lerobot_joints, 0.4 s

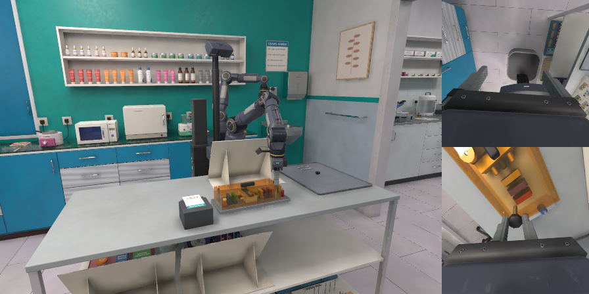R joints 68 43 -43 63 34 65 97, 64 -757 105, 0 0 -100, 42 91 0, 26. L joints -19 14 4 87 -19 87 26, 419 151 384, 0 0 -100, 0 -100 0, 110. Torso joints 574. Base. Camera -479 -1739 537, 26 94 -23, 96 -27 -1
{"right_j1.pos": 68.0, "right_j2.pos": 43.0, "right_j3.pos": -43.2, "right_j4.pos": 62.9, "right_j5.pos": 34.2, "right_j6.pos": 64.5, "right_j7.pos": 97.4, "right_grip.pos": 24, "left_j1.pos": -19.3, "left_j2.pos": 14.1, "left_j3.pos": 4.1, "left_j4.pos": 87.1, "left_j5.pos": -19.3, "left_j6.pos": 87.3, "left_j7.pos": 25.8, "left_grip.pos": 100, "t1.pos": 574.4, "forward.pos": 0.0, "left.pos": 0.0, "turn_left.pos": 0.0}

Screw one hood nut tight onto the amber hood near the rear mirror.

{"right_j1.pos": 68.4, "right_j2.pos": 42.8, "right_j3.pos": -42.2, "right_j4.pos": 62.9, "right_j5.pos": 33.2, "right_j6.pos": 64.4, "right_j7.pos": 93.4, "right_grip.pos": 35, "left_j1.pos": -19.4, "left_j2.pos": 14.1, "left_j3.pos": 4.1, "left_j4.pos": 87.1, "left_j5.pos": -19.3, "left_j6.pos": 87.3, "left_j7.pos": 25.8, "left_grip.pos": 100, "t1.pos": 574.4, "forward.pos": -0.2, "left.pos": -0.1, "turn_left.pos": 0.0}
